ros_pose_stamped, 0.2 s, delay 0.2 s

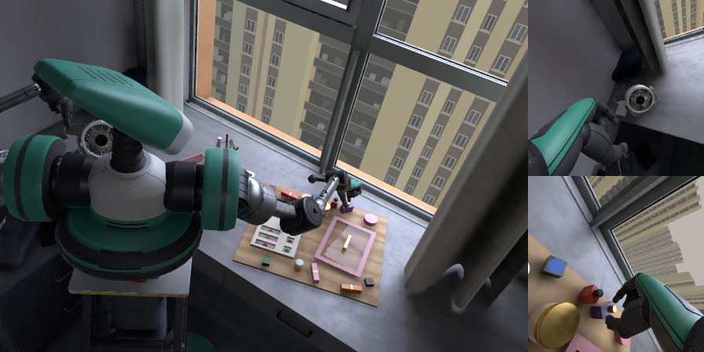R 446 -705 856, -16 -34 -93, 90 -44 1, 14, tips 15 27 124, 15 67 126, 7 44 74, -10 40 66, -22 39 59. L 453 281 1142, 0 -1 -100, -99 -17 0, 23, tips 15 -21 124, 15 -73 126, 7 -44 74, -10 -40 66, -22 -39 60. Base. Camera -741 -182 2046, 73 -11 -67, -4 -99 13
right_pose: {position: {x: 0.4458, y: -0.7047, z: 0.8556}, orientation: {x: 0.833, y: 0.519, z: -0.161, w: 0.105}}
right_gripper: {position: 0.0136}
right_thumb: {thumb_x: 0.0151, thumb_y: 0.0268, thumb_z: 0.1242}
right_index: {index_x: 0.0154, index_y: 0.0672, index_z: 0.1258}
right_middle: {middle_x: 0.0067, middle_y: 0.0436, middle_z: 0.0742}
right_ring: {ring_x: -0.0096, ring_y: 0.0403, ring_z: 0.0657}
right_little: {little_x: -0.0215, little_y: 0.0388, little_z: 0.0594}
left_pose: {position: {x: 0.4531, y: 0.2813, z: 1.1418}, orientation: {x: 0.764, y: -0.645, z: 0.003, w: 0.002}}
left_gripper: {position: 0.0229}
left_thumb: {thumb_x: 0.0149, thumb_y: -0.0207, thumb_z: 0.1242}
left_index: {index_x: 0.0148, index_y: -0.0733, index_z: 0.1257}
left_middle: {middle_x: 0.0065, middle_y: -0.0439, middle_z: 0.0737}
left_ring: {ring_x: -0.0101, ring_y: -0.0403, ring_z: 0.0660}
left_little: {little_x: -0.0215, little_y: -0.0392, little_z: 0.0596}
base: {forward: 0.0000, left: 0.0000, turn_left: 0.000}

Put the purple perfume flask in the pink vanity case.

right_pose: {position: {x: 0.4458, y: -0.7047, z: 0.8544}, orientation: {x: 0.833, y: 0.519, z: -0.161, w: 0.105}}
right_gripper: {position: 0.0057}
right_thumb: {thumb_x: 0.0151, thumb_y: 0.0308, thumb_z: 0.1242}
right_index: {index_x: 0.0154, index_y: 0.0592, index_z: 0.1249}
right_middle: {middle_x: 0.0066, middle_y: 0.0432, middle_z: 0.0738}
right_ring: {ring_x: -0.0097, ring_y: 0.0396, ring_z: 0.0651}
right_little: {little_x: -0.0216, little_y: 0.0393, little_z: 0.0589}
left_pose: {position: {x: 0.4529, y: 0.2813, z: 1.1418}, orientation: {x: 0.764, y: -0.645, z: 0.003, w: 0.002}}
left_gripper: {position: 0.0236}
left_thumb: {thumb_x: 0.0151, thumb_y: -0.0209, thumb_z: 0.1242}
left_index: {index_x: 0.0147, index_y: -0.0729, index_z: 0.1257}
left_middle: {middle_x: 0.0065, middle_y: -0.0440, middle_z: 0.0740}
left_ring: {ring_x: -0.0101, ring_y: -0.0405, ring_z: 0.0654}
left_little: {little_x: -0.0207, little_y: -0.0393, little_z: 0.0596}
base: {forward: 0.0000, left: 0.0001, turn_left: 0.000}
